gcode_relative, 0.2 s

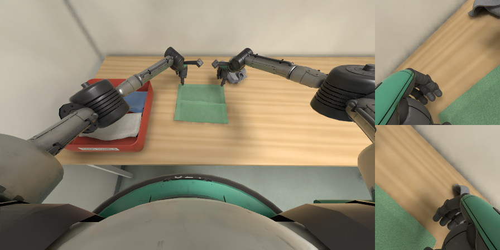R 670 -192 855, 0 0 -100, 99 13 0, 45, tips 15 17 125, 21 77 126, 4 77 125, -12 77 121, -28 79 109. L 677 22 857, 1 0 -100, -99 14 -1, 44, tips 15 -17 125, 21 -76 126, 4 -76 126, -13 -77 121, -28 -79 110. Base. Head 0 57. Camera 93 0 1355, 49 0 -87, 0 -100 0

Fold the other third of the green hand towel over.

T1 G91 G1 X0.2 Y0.2 Z-10.7 A0.0 B0.0 C0.0 S44.6
T2 G91 G1 X0.1 Y-0.1 Z-11.9 A0.0 B0.0 C0.0 S44.4
